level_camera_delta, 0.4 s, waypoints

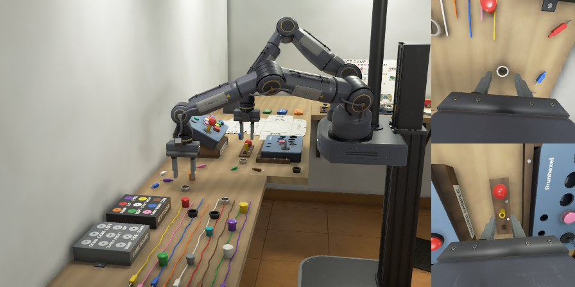R 130 569 2079, 1 100 0, 98 -1 -20, 32. L -120 579 1614, 0 100 0, -98 0 19, 51. Base. Camera 640, 0 28 96, 100 2 0

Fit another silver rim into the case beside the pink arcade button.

R499535502499499501500 L502538505500500500500 B500500500
